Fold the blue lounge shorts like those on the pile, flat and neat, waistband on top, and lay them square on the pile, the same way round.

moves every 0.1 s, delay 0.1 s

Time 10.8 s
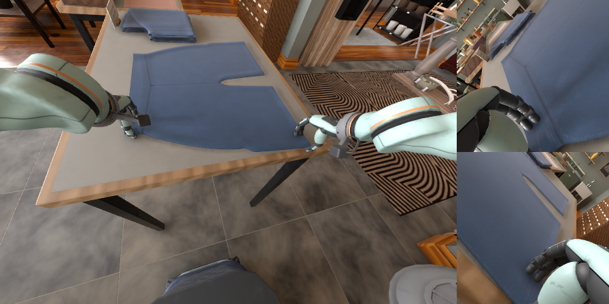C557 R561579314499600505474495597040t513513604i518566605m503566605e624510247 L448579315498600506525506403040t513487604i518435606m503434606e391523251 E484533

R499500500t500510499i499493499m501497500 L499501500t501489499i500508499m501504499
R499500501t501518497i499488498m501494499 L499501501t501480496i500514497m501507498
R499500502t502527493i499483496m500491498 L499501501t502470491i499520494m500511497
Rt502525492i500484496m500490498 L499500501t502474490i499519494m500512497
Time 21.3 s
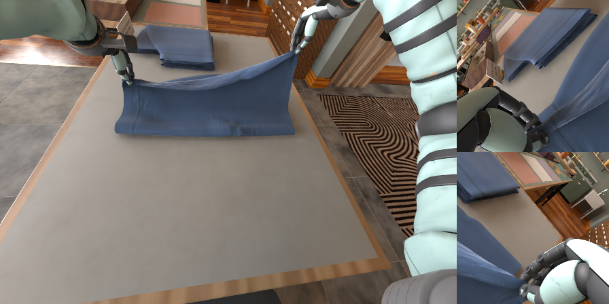C557 R550545365500600499481501598000t513537602i520547605m503548605e599535293 L443564339500600500519500402000t516465603i517450606m504454605e400522258 E484533

R497517520501502500500 L499506505501502500500
R497519519501502500500 L499506505501502500500
R497521518501502500500 L500507504500502500500
R497521516501502500500 L500507504500502500500
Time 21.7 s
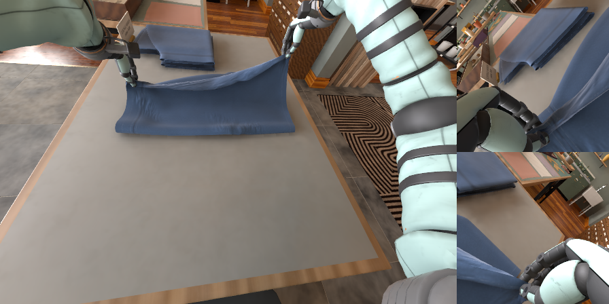C557 R549553375500600500484500599000t513537602i520547605m503548605e593539297 L443567342500600500516500401000t516465603i517450606m504454605e400525259 E484533

R498520513500502500500 L499507504500502500500
R498518511500502500500 L499506503
R498517510 L499505502501501500500
R499517508501501499500 L499505502501502500500
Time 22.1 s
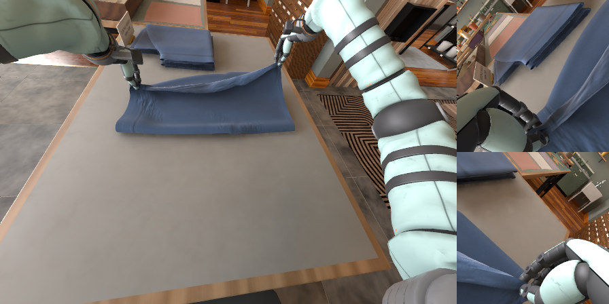C557 R548563382500600499487501599000t513537602i520547605m503548605e589543299 L443571344500600500513500401000t516465603i517450606m504454605e401527260 E484533

R499516507501502499500 L500505501
R499514506 L500504501500501500500
R499512504 L499503501
R500510503501501500500 L499502501500501499500
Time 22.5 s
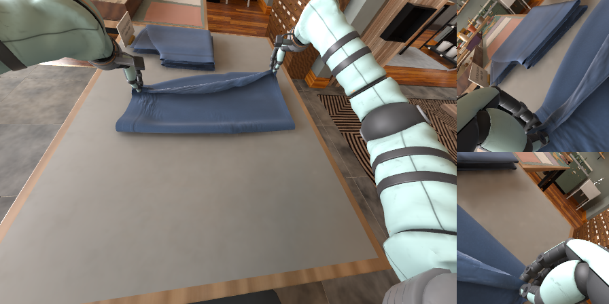C557 R548571386501600500489500599000t513537602i520547605m503548605e586546300 L443574346500600500511500401000t516465603i517450606m504454605e402529261 E484533

R500509502 L500502500
R499504501
hold
hold
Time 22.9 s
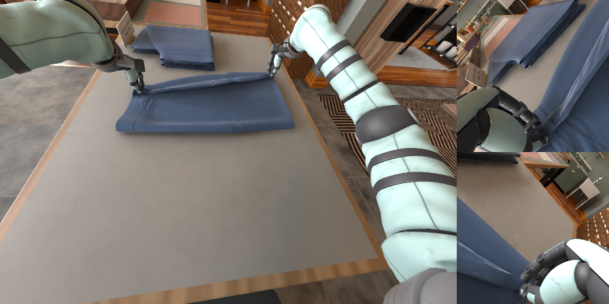C557 R548575388501600500490500599000t513537602i520547605m503548605e585548300 L443575346500600500510500401000t516465603i517450606m504454605e402531261 E484533

R500498498
hold
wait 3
R500498500500500501500 L500499500
R499498502 L499499501500500501500
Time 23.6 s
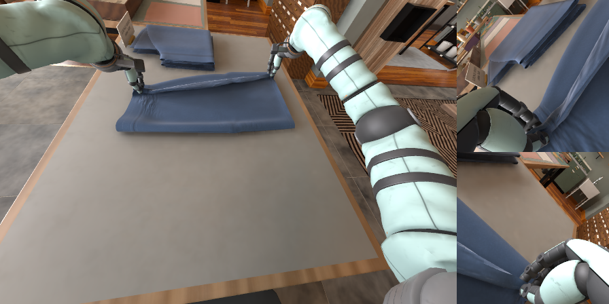C557 R548575388500600500490500599000t513537602i520547605m503548605e585548300 L443575346500600500510500401000t516465603i517450606m504454605e402531261 E484533

R499498503 L499499501
R500498502 L500499501
R499499502 L500499501
R499499502 L500499501i499522490
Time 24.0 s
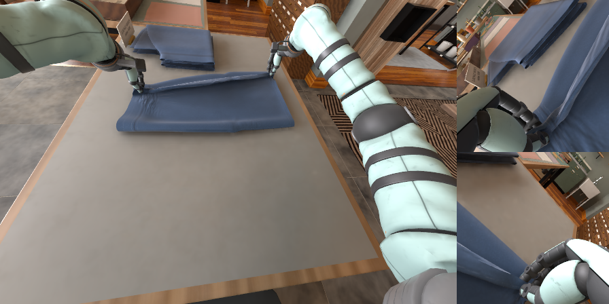C557 R548575389500600500490500599000t513537602i520547605m503548605e583548301 L443575347500600500510500401000t516465603i517450606m504454605e402531262 E484533

R500498502t503516493i497486494m501492497 L500499501t500482492i500518493m499506497
R500498501t501502499i498496498m500498499 L499498501t498496499i500507497m499500499
R499498501t500492502i498503500m500502500 L499498502t496506501i498499499m499496500
R499498501t500491502 L500498502t494506501i496499499
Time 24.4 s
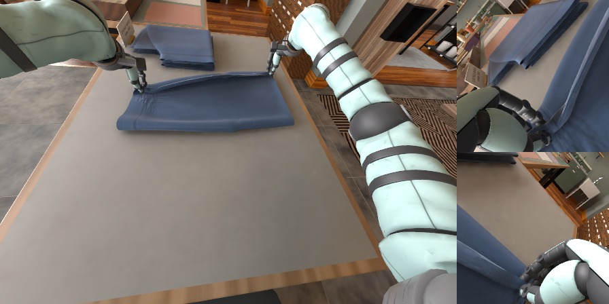C557 R548576391500600500490500599000t513536602i519548605m503548605e582548301 L442576348500600500510500401001t517466603i521452606m503453605e403531262 E484533

R499498501501500500500t500488502i498506500m500506500 L500498501t495510501i497495500m500493501
R500498501t500493501i499504500m500503500 L499498501i498496500m500496501
R500497500501500500500t500493500i500506500m500506500 L499498501t498509500i498493500m500495500
R499498500t500498500i501502500m500502500 L500498501t500503500i500497500m500498500
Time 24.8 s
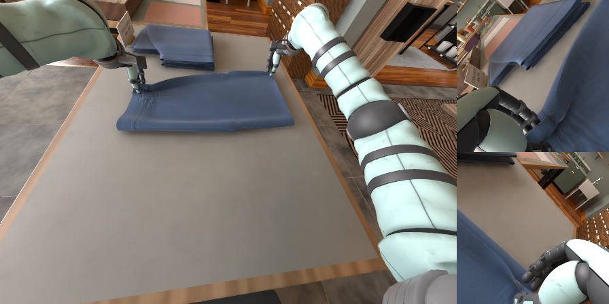C557 R548575392500600501490499599015t513525604i517553605m503553605e580548302 L442575350500600500510500401016t512475604i517447605m503447605e404531263 E484533

R499498501t500495500i501505500m500505500 L500498502t501504500i501496500m500495500
R500498501501500500500t500498500i500502500m500503500 Lt501501500
R500498500t500495500i500506500m500506500 L499499501t501504500i501495500m500494500
R499498500t500498500i500502500m500502500 L499499502t501502500i500498500m500498500
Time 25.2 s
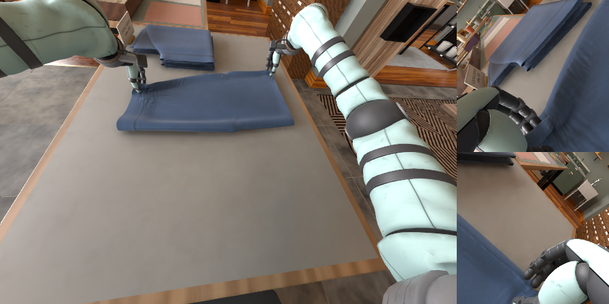C557 R547575393500600502490498599023t513522604i518557605m503557605e579547302 L442575351500600500510500401024t512479604i518442605m503442605e405531263 E484533

R499497501501501500500t500494500i500506500m500505500 L500498502t500505500i500495500m500495500
R500497501t500497500i500502500m500502500 L500498501t500503500i500498500m500498500
R500498500501500500500t500493500i500506500m500506500 L499498501t500506500i500494500m500494500
R499498500t500498500i500502500m500502500 L499498501t500502500i500498500m500498500
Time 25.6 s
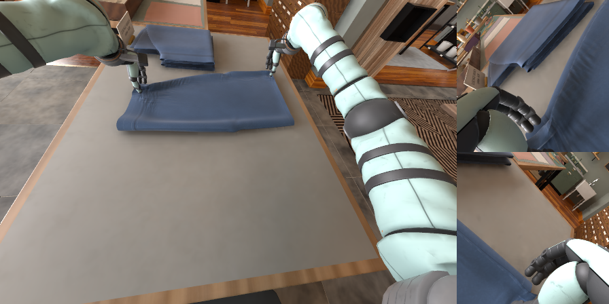C557 R547575394500600503491497600032t512517604i518562605m503562605e578547302 L442575352500600500510500401033t512483604i518438605m503438605e406532264 E484533

R499498501t500494500i500506500m500506500 L500498501t500506500i500494500m500494500
R499498501501500501500t500498500i500502500m500502500 L500498501t500502500i500498500m500498500
R500498500t500493500i500506500m500506500 L499498501t500507500i500494500m500494500
R500498500501500500500t500498500i500502500m500502500 L499498501t500502500i500498500m500499500
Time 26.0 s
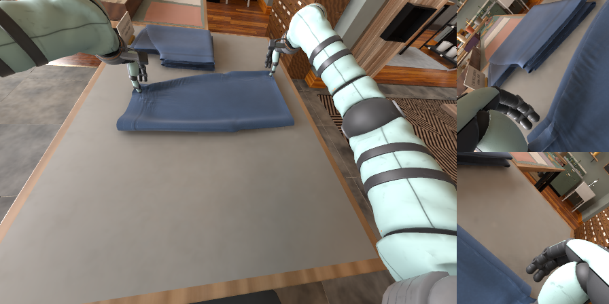C557 R547575396499600504490496599042t512512604i518567605m503567605e577547303 L442575353500600500510500401042t512488604i518433605m503433605e407532265 E484533

R499498501t500493500i500506500m500507500 L500498502t500507500i500494500m500494500
R499498501501500500500 L500498502
R499496501502500500500i500504500 L499497502i500496500
R499494501502500500500 L499495502
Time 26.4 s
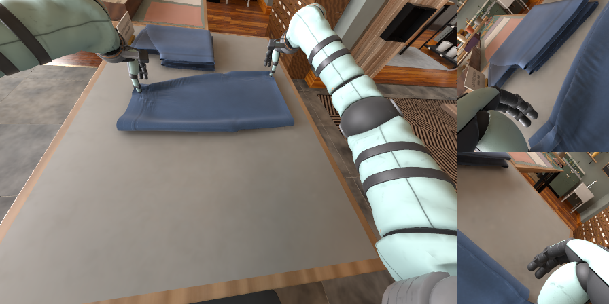C557 R547575397499600505490495599054t512506604i518572605m503573605e576547303 L442575355499600500510500401054t512494604i518428605m503427605e408532265 E484533

R500493501502500500500 L500494503
R500493502503500500500 L500494503
R499493502503500500500 L499494503
R499493501502500500500 L499494503
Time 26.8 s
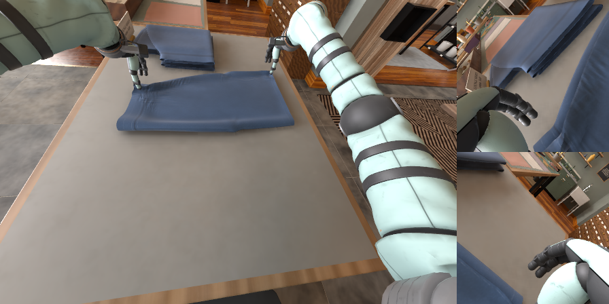C557 R547573399499600509490491599056t512505604i518573605m503574605e575546303 L442573357500600500510500401056t512495604i518427605m503427605e410532266 E484533

R499490499 L499491501
R500487498 L500487499
R500485497 L500485498
R500485496 L500485498
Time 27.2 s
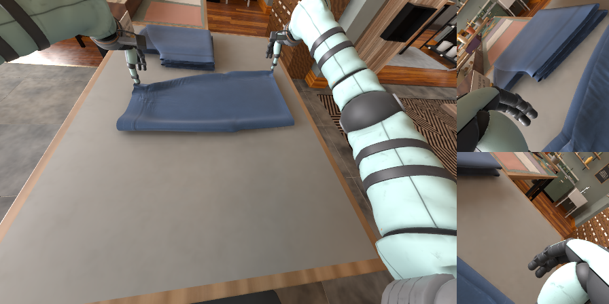C557 R547569400499600510490490599056t512505604i518573605m503574605e574544304 L442569358500600500510500401056t512495604i518427605m503427605e411531267 E484533

R500486496 L499485498
R499486496 L500485498
R500485494 L500485496
R501484492 L501484494
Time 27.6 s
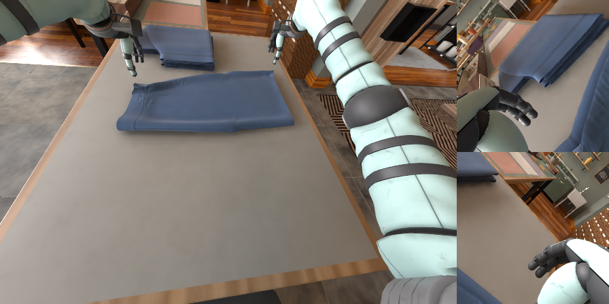C557 R547563399499600510490490599056t512505604i518573605m503574605e574542304 L442563358500600500510500401056t512495604i518427605m503427605e412528267 E484533

R501484490 L501484493
R501485491 L500485493
R500490494 L499490495
hold
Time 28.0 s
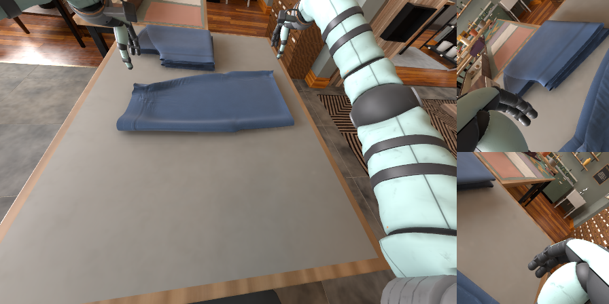C557 R547558396499600510490490599056t512505604i518573605m503574605e576540303 L442558356500600500510500401056t512495604i518427605m503427605e411525266 E484533

L500499498
hold
hold
hold
R499498496
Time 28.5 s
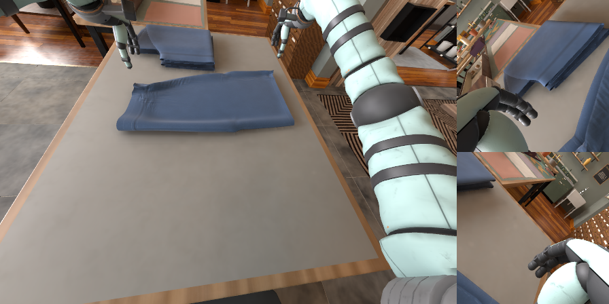C557 R547557396499600510490490599056t512505604i518573605m503574605e576540303 L442557355500600500510500401056t512495604i518427605m503427605e411525265 E484533

R499498496 L500499498
hold
hold
R500499495t500502500i500498500m500497500 L500500495t500498500i500502500m500502500e500499500
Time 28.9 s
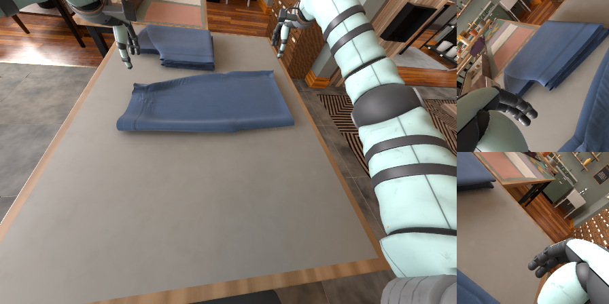C557 R547557396499600510490490599056t512505604i518573605m503574605e577540303 L442558355500600500510500401056t512495604i518427605m503427605e411525265 E484533

R500501493t501506500i500496500m500498500 L500502493t501493500i500503500
R501503492499500500500t500503500i500497500 L500502492t500497500i500502500
R501504492t500505500i500495500m500495500 L499503491t500495500i500505500m500505500
R501505492499500500500t500505500i500495500 L500505490t500495500i500505500m500505500
